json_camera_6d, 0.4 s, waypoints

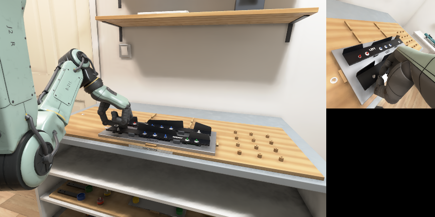R -174 68 692, -7 94 34, 98 0 19, 1, tips 22 40 129, 24 69 131, 8 53 85, -13 49 75. Base. Camera 312, 3 -96 -27
{"arm": {"position": [-0.174, 0.068, 0.692], "rotation": [-0.178, -0.352, 0.919, 0.982, 0.003, 0.191], "gripper": 0.001, "thumb": [0.022, 0.040, 0.129], "index": [0.024, 0.069, 0.131], "middle": [0.008, 0.053, 0.085], "ring": [-0.013, 0.049, 0.075]}, "base": [0.000, 0.000, 0.000]}

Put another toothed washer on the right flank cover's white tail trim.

{"arm": {"position": [-0.170, 0.079, 0.710], "rotation": [-0.168, -0.359, 0.918, 0.984, 0.000, 0.180], "gripper": 0.000, "thumb": [0.022, 0.043, 0.128], "index": [0.024, 0.067, 0.131], "middle": [0.008, 0.053, 0.085], "ring": [-0.013, 0.050, 0.075]}, "base": [0.000, 0.000, 0.001]}
